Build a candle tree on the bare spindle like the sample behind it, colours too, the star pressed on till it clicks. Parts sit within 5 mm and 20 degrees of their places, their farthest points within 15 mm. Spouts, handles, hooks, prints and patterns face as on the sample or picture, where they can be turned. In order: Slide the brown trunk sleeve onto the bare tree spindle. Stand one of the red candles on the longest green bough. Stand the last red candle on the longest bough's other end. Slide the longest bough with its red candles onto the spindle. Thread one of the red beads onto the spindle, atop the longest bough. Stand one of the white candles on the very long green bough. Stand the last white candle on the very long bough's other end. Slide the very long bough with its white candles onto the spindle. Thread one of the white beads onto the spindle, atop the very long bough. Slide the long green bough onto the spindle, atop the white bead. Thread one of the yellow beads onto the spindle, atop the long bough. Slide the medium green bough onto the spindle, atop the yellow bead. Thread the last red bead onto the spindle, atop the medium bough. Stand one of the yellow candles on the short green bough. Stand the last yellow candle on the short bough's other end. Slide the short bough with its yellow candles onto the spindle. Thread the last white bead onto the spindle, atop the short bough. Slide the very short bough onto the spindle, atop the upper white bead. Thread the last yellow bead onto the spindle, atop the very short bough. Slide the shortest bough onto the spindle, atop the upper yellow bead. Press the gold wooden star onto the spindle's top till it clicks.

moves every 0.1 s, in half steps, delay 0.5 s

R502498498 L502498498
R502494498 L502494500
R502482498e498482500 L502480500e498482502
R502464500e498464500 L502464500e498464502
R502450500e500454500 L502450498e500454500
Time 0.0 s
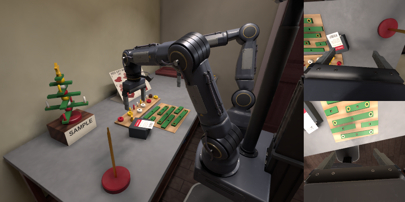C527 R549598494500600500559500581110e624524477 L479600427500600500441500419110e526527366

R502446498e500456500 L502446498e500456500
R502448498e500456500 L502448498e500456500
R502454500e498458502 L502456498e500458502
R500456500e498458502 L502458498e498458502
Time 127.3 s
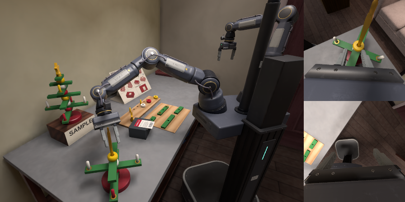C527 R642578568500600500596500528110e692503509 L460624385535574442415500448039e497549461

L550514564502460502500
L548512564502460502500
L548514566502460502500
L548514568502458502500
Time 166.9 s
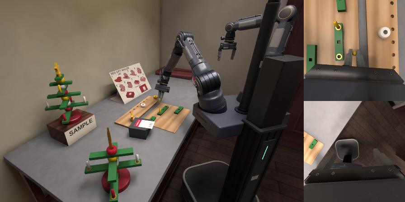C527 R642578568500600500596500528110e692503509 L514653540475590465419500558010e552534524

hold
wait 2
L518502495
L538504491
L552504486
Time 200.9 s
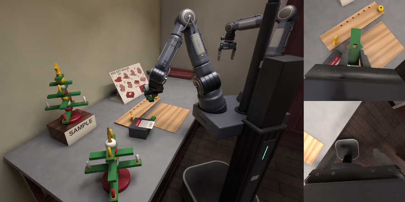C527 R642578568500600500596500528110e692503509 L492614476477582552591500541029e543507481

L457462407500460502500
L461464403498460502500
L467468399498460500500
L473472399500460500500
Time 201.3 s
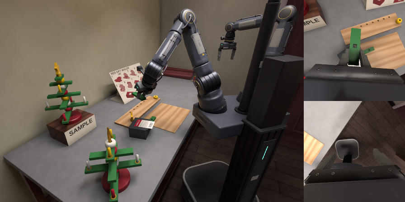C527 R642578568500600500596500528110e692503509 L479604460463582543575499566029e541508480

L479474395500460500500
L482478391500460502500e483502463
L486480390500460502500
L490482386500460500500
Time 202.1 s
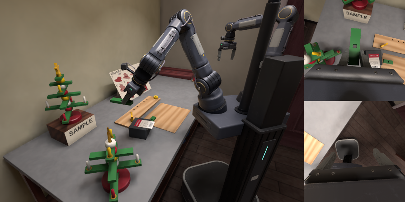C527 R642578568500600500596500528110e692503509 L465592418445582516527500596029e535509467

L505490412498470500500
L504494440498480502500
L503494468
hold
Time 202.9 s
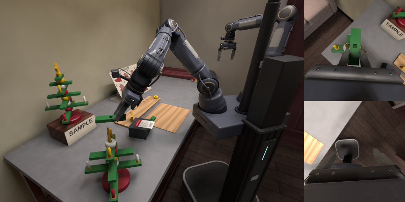C527 R642578568500600500596500528110e692503509 L464589380443582490483500599029e519519458

L493504468
L493514468
L495524474
L498528488
L500532496
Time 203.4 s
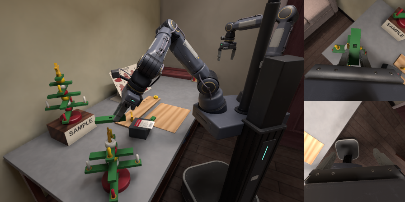C527 R642578568500600500596500528110e692503509 L464589379443582490483500599029e518520457

L502538500
L504542500
L504548500e480524497
L502566500
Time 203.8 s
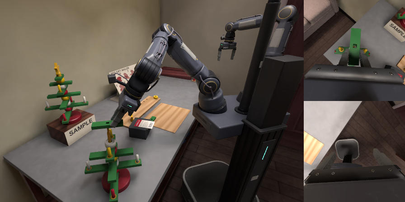C527 R642578568500600500596500528110e692503509 L462593374444582490483500599029e513525452

L498564498
L502532500500500498510
L502510500
L502504500500500500500
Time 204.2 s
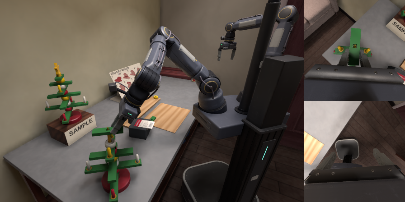C527 R643578568500600500596500528110e692503509 L462598373441580490483500599029e511527451

hold
hold
hold
hold
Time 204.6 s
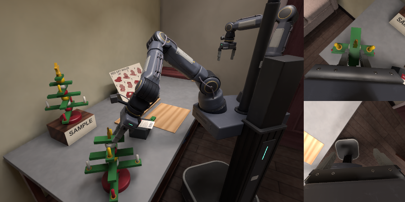C527 R642578568500600500596500528110e692503509 L462609373443582490483500599031e508532451

hold
L502496502
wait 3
L516484501
L530468505500500500513
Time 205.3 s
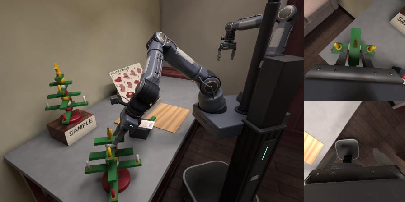C527 R642578568500600500596500528110e692503509 L462609373444582490483500599039e508532451

L541456515500502500500
L539458531500506500500
L526478561500516502500
L509502592500524502500e545456535
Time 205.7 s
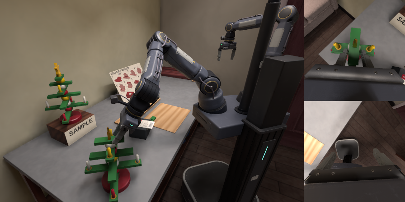C527 R642578568500600500596500528110e692503509 L463609374444582490483500599039e509530451

L498518610500530502500e545462535
L492522620500532502500e547462528
L494522618502532502500
L494524618502534502500
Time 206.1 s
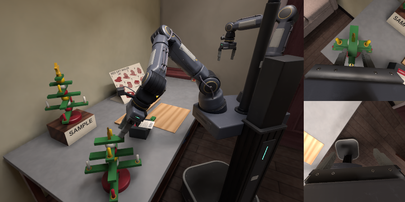C527 R642578568500600500596500528110e692503509 L470601378443582491486500599052e517521455

L494524618500534502500
L494524618500532502500
L498522616502532502500
L502524618502532502500e520490503
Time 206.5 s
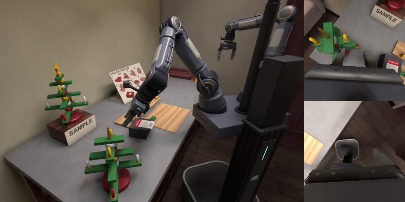C527 R642578568500600500596500528110e692503509 L469605402441581504507501600052e527513461

L504524616502532502500
L508524618502534502500
L510522616502534502500
L514522616502532502500
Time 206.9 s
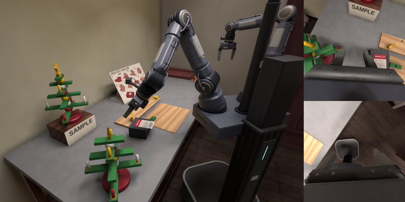C527 R642578568500600500596500528110e692503509 L468610427443580518531501595052e535507460

L518524615502532502500
L520524615502532502500
L524524613502534502500
L528524615502534502500e488514546
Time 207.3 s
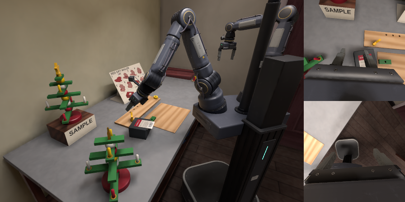C527 R642578568500600500596500528110e692503509 L469615452448579532552500585052e537507462

L530524615502534502500
L532522611502532500500
L536522611504532500500
L538522609504532502500
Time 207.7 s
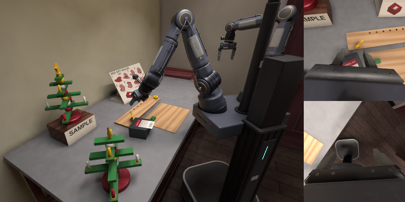C527 R642578568500600500596500528110e692503509 L473621476456578544571500571052e535508468

L538522609502532502500
L538524609502532502500
L538522609504532500500
L540524611504532500500e498532564
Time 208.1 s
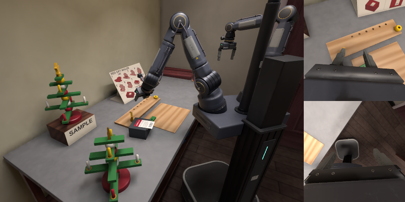C527 R642578568500600500596500528110e692503509 L479626500467577554586500552052e533512478

L540522611502534500500e502534566
L540524609502532502500
L538522609504532502500
L538522607504532500500
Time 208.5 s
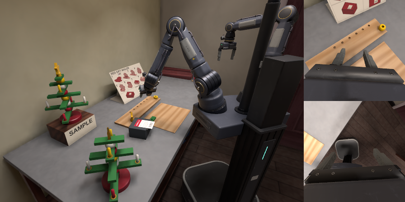C527 R642578568500600500596500528110e692503509 L487631523480576562595500530052e532517489

L540522609502534500500
L537524605502532500500
L535528599504530500500e508554558
L533534589504526500500
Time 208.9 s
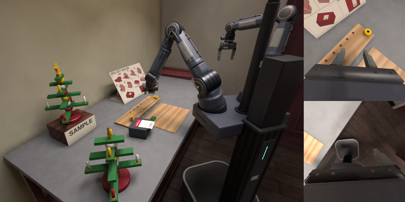C527 R642578568500600500596500528110e692503509 L495637547495575566600500507052e533524502

L524540559502518500500
L509538526
L500524504
L500506498
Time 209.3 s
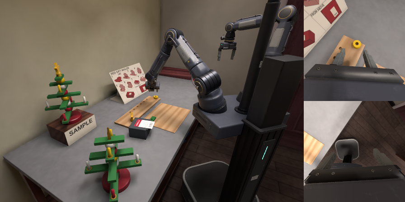C527 R642578568500600500596500528110e692503509 L503642569511574566599500484052e534533513

hold
hold
hold
hold
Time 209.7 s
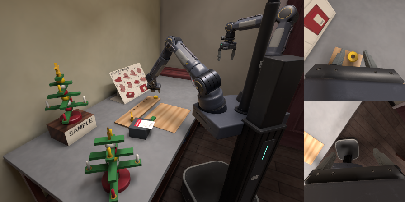C527 R642578568500600500596500528110e692503509 L507650580519573565596500473052e533542519

hold
L500498496
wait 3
L500516500
L498536500
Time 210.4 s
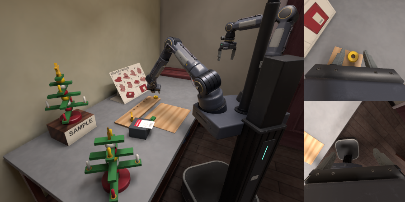C527 R642578568500600500596500528110e692503509 L507651580518573566596500473052e533542519

L498544500
L500542500
L500536500
L502530498
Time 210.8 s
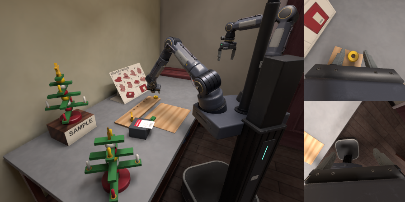C527 R642578568500600500596500528110e692503509 L507651580518573566596500473052e533543519

L502516498
hold
L500498500
L502498498500500500460
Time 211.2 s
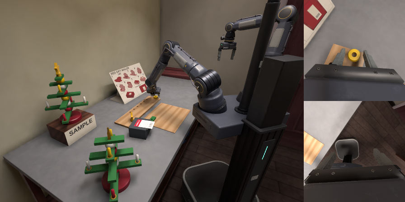C527 R642578568500600500596500528110e692503509 L507660580518573566596500473052e530550522

L502498498500500500460
L502498498500500500460
hold
hold
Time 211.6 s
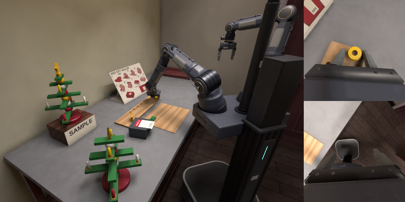C527 R642578568500600500596500528110e692503509 L507663580518573566596500473052e529552522

L500498500500500500460
L500498500500500500490
L500498498500502500490
L502498498500502500490
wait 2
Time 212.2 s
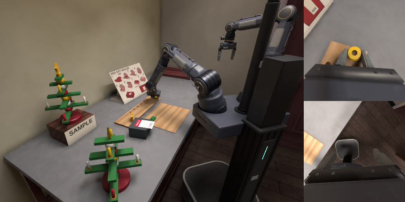C527 R642578568500600500596500528110e692503509 L507663580518573566596500473038e529552522

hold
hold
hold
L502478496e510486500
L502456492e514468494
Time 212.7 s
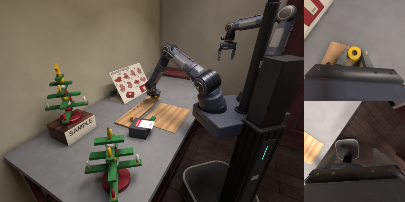C527 R642578568500600500596500528110e692503509 L507663580519573565596500473038e529552522

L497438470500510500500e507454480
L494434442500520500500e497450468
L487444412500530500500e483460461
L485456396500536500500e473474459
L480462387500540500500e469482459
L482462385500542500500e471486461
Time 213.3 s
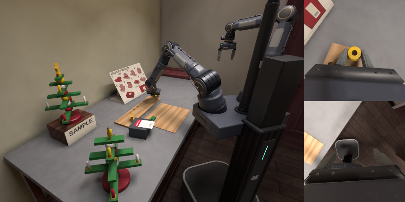C527 R642578568500600500596500528110e692503509 L507656578520573565595500470038e531546520

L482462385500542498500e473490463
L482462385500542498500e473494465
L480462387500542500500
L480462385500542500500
